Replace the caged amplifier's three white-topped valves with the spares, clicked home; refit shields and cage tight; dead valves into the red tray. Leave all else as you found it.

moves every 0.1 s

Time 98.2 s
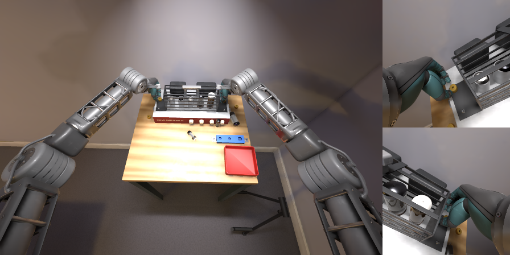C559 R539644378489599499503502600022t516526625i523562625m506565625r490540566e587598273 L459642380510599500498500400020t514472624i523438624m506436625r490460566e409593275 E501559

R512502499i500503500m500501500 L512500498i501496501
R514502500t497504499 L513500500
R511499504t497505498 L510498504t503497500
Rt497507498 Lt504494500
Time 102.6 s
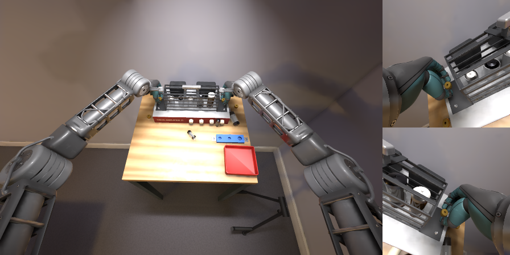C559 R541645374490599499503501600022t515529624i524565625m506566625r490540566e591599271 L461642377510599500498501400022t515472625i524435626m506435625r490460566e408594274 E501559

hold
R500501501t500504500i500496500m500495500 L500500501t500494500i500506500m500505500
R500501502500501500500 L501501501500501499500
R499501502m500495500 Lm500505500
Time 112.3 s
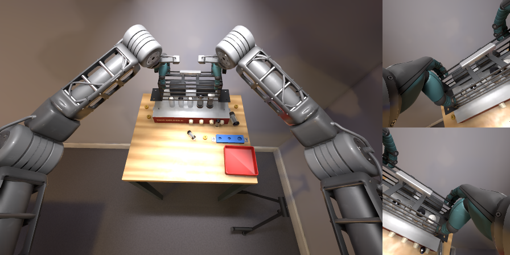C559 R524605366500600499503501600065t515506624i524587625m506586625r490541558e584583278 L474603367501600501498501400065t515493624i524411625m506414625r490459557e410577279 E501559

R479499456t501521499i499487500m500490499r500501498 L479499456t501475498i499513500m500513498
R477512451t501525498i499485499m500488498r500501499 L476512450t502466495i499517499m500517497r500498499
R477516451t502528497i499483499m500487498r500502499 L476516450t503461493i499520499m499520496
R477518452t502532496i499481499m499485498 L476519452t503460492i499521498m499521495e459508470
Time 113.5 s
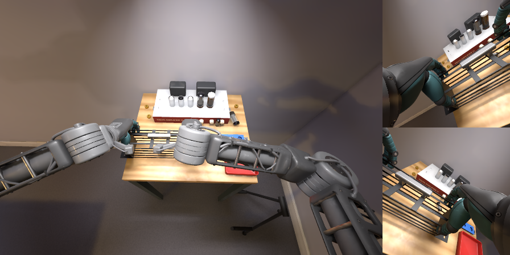C559 R497628308500600499503501600065t515506624i524586625m506585625r490543556e584602272 L447627309500600501498501400065t516493624i524412625m507414625r490456556e366583238 E501559

R491533480e496516493 L490534480t501473497i499514500
R496527491e499512494 L495527491m499514497
R499518498 L498518498t501474497i499513500
R500508502 L499509501
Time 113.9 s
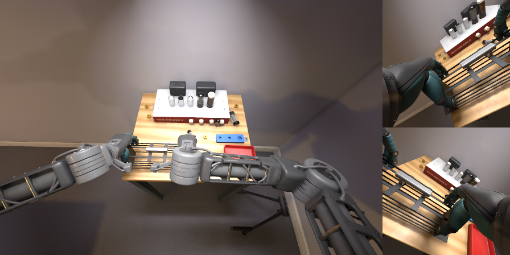C559 R494639302500600499503501600065t515506624i524586625m506585625r490543556e583607270 L444638303501600501497501400065t516493624i524412625m506414625r490456556e364584232 E501559

R501502502 Lt501471496i499515499m499515497
hold
hold
R500500500t501525498i499486499m500489498 L500500501t501478498i499512500m500512498
Rt500508500i500495500m500496500 Lt500492500i500504500m500504499
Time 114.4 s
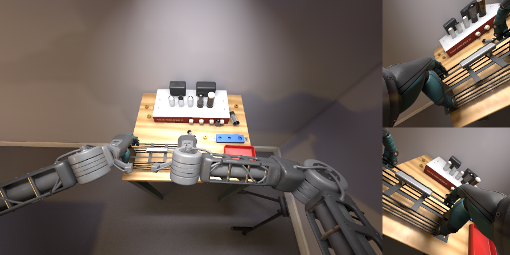C559 R494640302500600499503501600065t515505624i524586625m507585625r490543556e584607270 L444639304500600501498501400065t515493624i524412625m507414625r490456556e364585232 E501559

Rt500499500i500501500m500501500 Lt500501500i500499500m500499500
Rt500497500i500503500m500503500 Lt500503500i500497500m500496500
Rt500496500i500505500m500506500 Lt500504500i500495500m500494500
Rt500490500i500511500m500515500r500498504 L500499500t500512500i499490500m500487500r500502504
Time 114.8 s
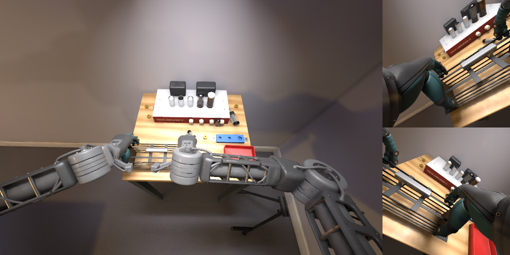C559 R494640302500600499503501600072t515502624i524590625m507588625r490543556e583607270 L444639304500600501498501400072t515497624i524409625m507410625r490456556e364585233 E501559

Rt500490500m500512500r500497506 Lt500512500i500491500m500491500r500503506
Rt500495500i499505500m500507500r500498507 Lt500507500i500496500r500502507
R500499500r500499506 L500499500t500499500r500501506
R500492500t500502500m500499500r500500504 L500492500
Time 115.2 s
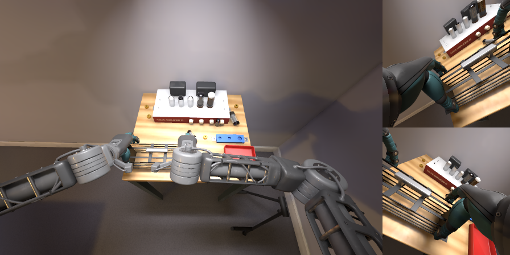C559 R494640302500600499503501600090t515494624i524598626m507599625r490540564e584607270 L444638304501600501498501400089t515506624i524401625m507401625r490459564e364585232 E501559

R500485500r500500503 L500485500r500500503
R500482500 L500482500
R500484500 L500484500r500500501
R500490500 L500491500
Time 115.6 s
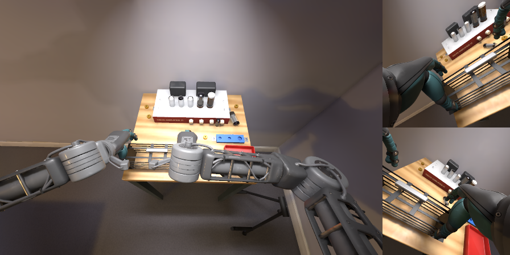C559 R494633302500600499503501600089t515495624i524598626m507599625r490541566e583605271 L444632304501600501498501400088t515505624i524401625m507401625r490459566e363583233 E501559

hold
hold
hold
L504487507t500488500i500512500m500512500
L509473517
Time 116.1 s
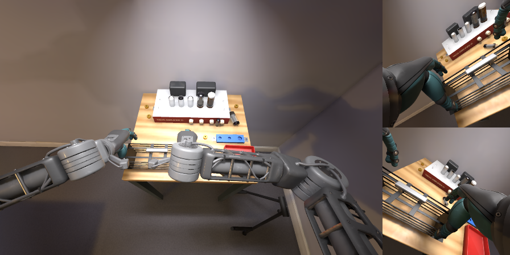C559 R494633302500600499503501600089t515495624i524598626m507598625r490541566e583605271 L445630305501600501498501400083t515502625i524404626m507404625r490459566e364583234 E501559

L515467530t500489500i500511500m500512500
L519469539t500489500i500512500m500512500e522501540
L523474545t499488500i500512500m500512500
L524479548t499500500i500502500m500503500
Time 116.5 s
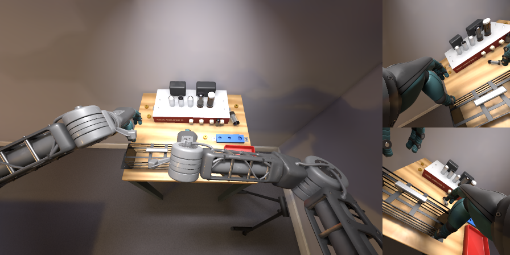C559 R494633303500600499503501600089t515495624i524598626m507598625r490541566e583605271 L452617320501600500497500400050t515487625i524421626m507421625r490459566e372583249 E501559

L525486549t500489499i499504500m500505499r500500499
L525490550t500498500i500503500m500503500r500501500
L525497551
L525502551t501492499i500505499m500504499e538499530
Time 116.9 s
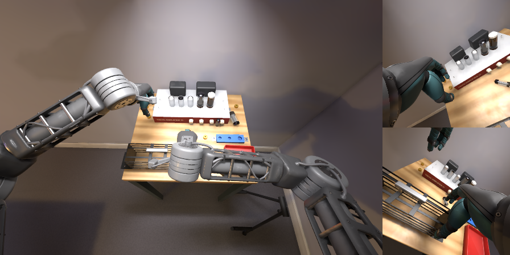C559 R494633303500600499503501600089t515495624i524598626m507598625r490541566e582605271 L463612341501600500497500400041t515482624i524425626m507425625r490460566e388584265 E501559

L525509550t502477495i499512498m499511497r500500498e539498527
L524514549t500500499i500499500m499500500r500499500e540500524
L523522547t499507501i500496501m500497501e540503520
L521527542r500500501
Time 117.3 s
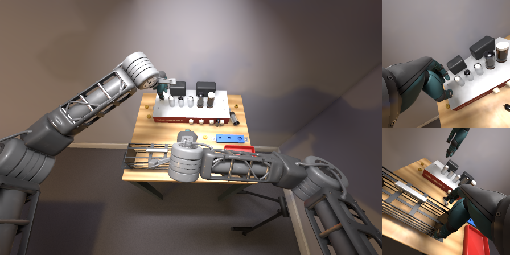C559 R494633303500600499503501600089t515495624i524598626m507598625r490541566e582605271 L473618361501600500498500400032t515475623i524428625m506428624r490460565e405584276 E501559

L514530530i500498500
L507529517
L502519507
L500508502
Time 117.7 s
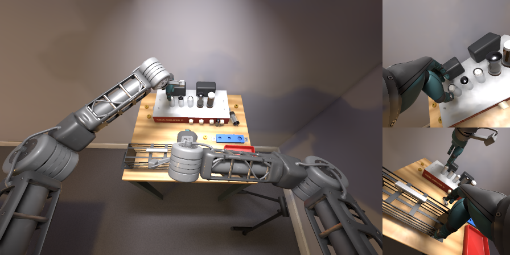C559 R494633302500600499503501600089t515495624i524598626m507598625r490541566e583605271 L478628370501600500497500400039t515480624i524426625m506426625r490460566e414588279 E501559

hold
hold
hold
L500509499
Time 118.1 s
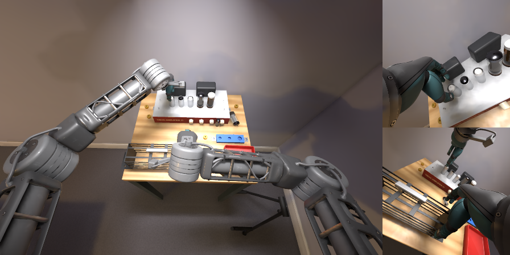C559 R494633303500600499503501600089t515495624i524598626m507598625r490541566e583605271 L477629370501600501498501400039t515480624i524426625m506426625r490460566e414588279 E501559

L500518499
L500520499
L500515500
L500509501
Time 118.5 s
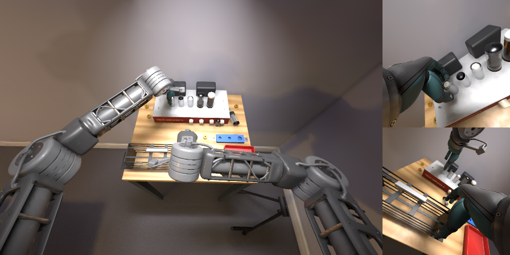C559 R494633303500600499503501600089t515495624i524598626m507598625r490541566e583605271 L477636370501600501498501400039t515480624i524426625m506426625r490460566e414591278 E501559

hold
hold
Lt500493500i500505500m500505500
Lt500489500i500511500m500511500
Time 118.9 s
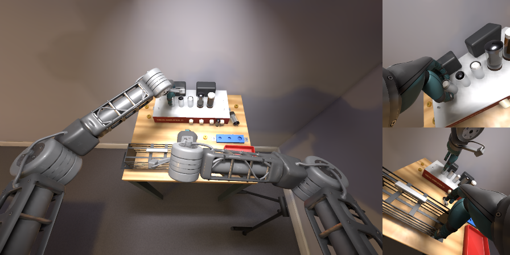C559 R494633303500600499503501600089t515495624i524598626m507598625r490541566e583605271 L477637370501600501498501400033t515477624i524428625m506429625r490460566e414591278 E501559

Lt500492500i500509500m500508500
Lt501495499i500501500m500501500r500500499
Lt501496499i500499500m500499500r500500497
Lt501494499i500502500m500501500
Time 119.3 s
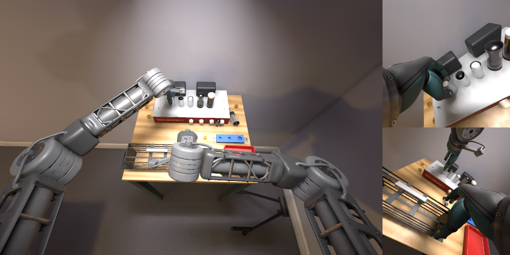C559 R494633303500600499503501600089t515495624i524598626m507598625r490541566e583605271 L477637370501600501498501400024t515471624i524432626m506433625r490460564e414591278 E501559

L500497500t500496499i500504499m500503499r500500497
L500483500r500499498
L499468501r500499498
L495461509
